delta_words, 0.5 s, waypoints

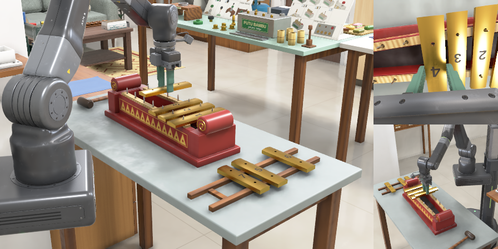R -70 498 1561, 0 100 -1, 59 -1 -81, 39. Base. Camera 1441, 0 37 93, 100 1 0

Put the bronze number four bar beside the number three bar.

R down 16 away 6 tipaway 1 ccw 1 close 39 B500500500
